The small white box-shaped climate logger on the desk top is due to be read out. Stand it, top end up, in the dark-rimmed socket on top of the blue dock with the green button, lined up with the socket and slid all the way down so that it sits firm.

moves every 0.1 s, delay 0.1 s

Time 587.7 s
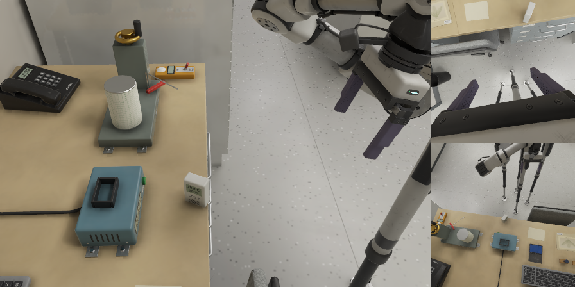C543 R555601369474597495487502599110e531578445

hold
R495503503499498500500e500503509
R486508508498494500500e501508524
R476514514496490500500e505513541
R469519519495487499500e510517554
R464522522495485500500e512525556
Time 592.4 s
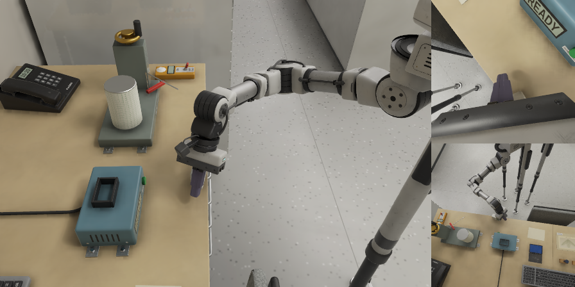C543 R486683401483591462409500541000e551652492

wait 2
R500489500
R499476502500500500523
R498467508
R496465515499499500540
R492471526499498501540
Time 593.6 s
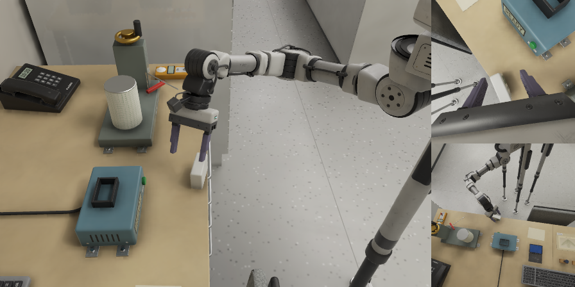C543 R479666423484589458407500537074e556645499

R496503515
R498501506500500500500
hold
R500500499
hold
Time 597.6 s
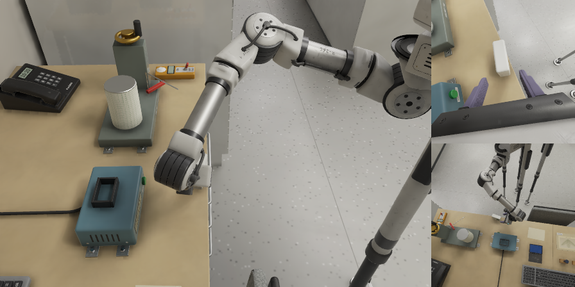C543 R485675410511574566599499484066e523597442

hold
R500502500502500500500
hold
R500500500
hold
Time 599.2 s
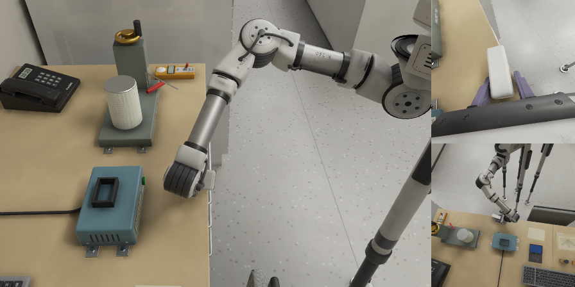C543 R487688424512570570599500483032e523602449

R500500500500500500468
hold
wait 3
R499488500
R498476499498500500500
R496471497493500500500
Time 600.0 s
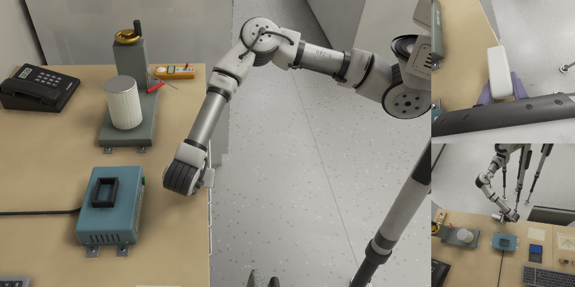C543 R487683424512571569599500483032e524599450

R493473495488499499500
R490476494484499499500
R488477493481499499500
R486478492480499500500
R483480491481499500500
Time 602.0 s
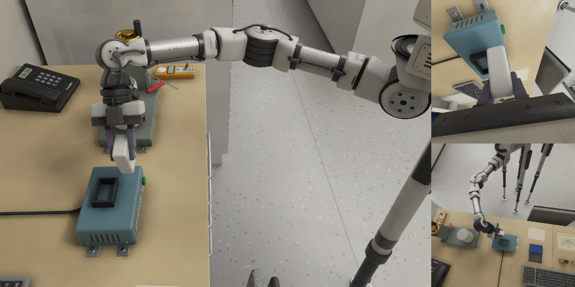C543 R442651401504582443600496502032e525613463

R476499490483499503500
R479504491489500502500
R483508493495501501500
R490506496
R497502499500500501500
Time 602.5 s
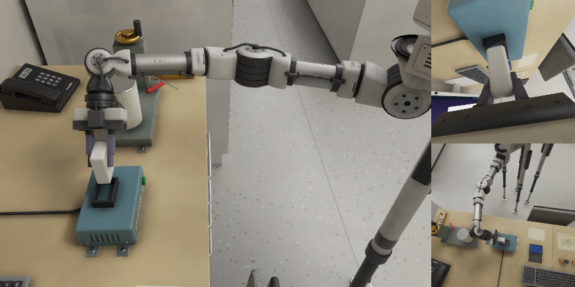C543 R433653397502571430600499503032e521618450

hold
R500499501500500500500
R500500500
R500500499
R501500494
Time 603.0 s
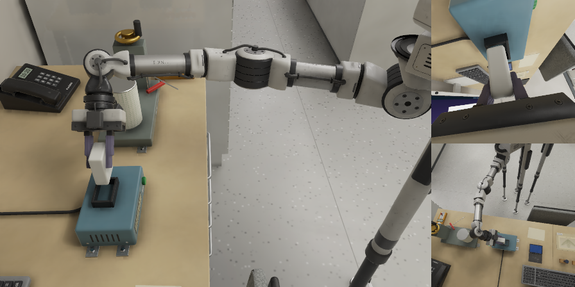C543 R432653397502571430600500503032e521618450

R501501489
R500503486
R500505488
R501507492
R500509496
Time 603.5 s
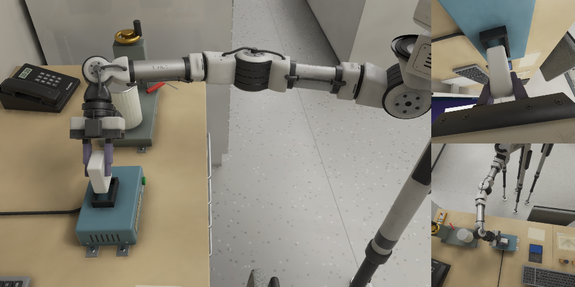C543 R433655391502571430600500503032e520619448

R500511499
R500513500
R500513501
R500512501
R500510500
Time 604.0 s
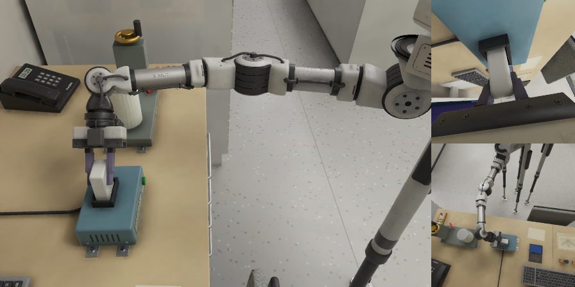C543 R433662391502571430600500503032e520623449

R500508500
R500505500
hold
hold
R499504500500500500522
hold
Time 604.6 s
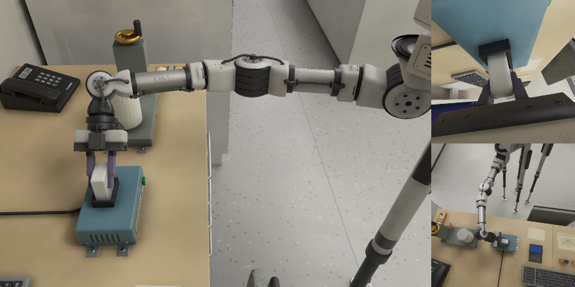C543 R433663391502571429600500503032e520624448

hold
hold
hold
hold
R500496504500500500517
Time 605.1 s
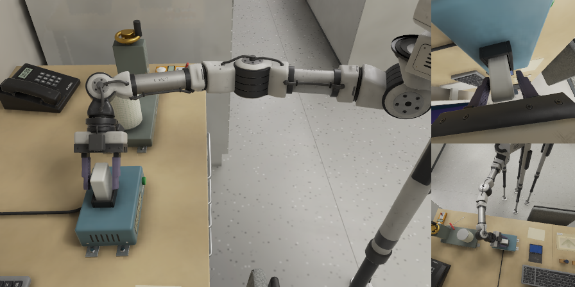C543 R433664391502571429600500503054e520624448

R500489511
R500478517500500500533
R500470522
R500465523500500500526
R500462521
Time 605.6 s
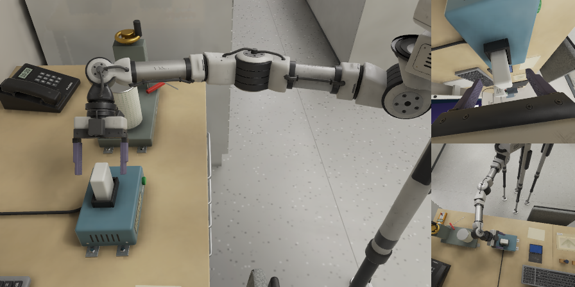C543 R432654399502571430600500503106e521618451

R500464516
R500471511
R500481506
R500492502
R500499501
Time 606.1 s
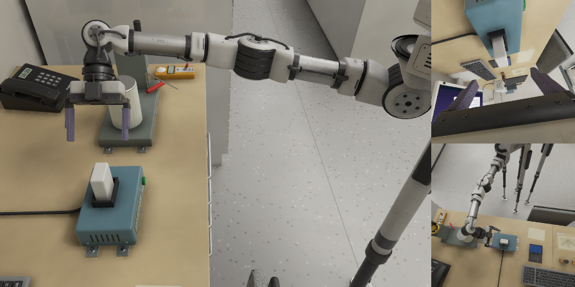C543 R432639405502571429600500503110e521610447

hold
hold
hold
hold
hold
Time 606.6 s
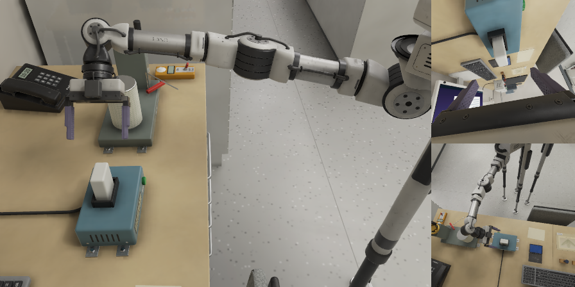C543 R432639406502571429600500503110e521610447

hold
hold
hold
hold
hold
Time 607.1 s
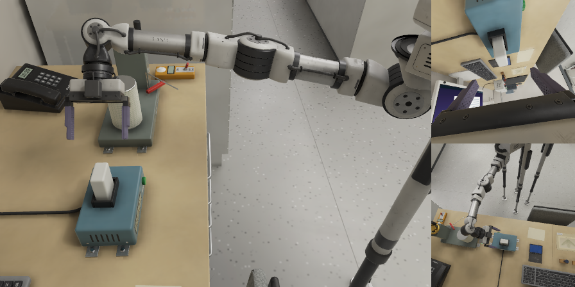C543 R432639406502571429600500503110e521610447

done
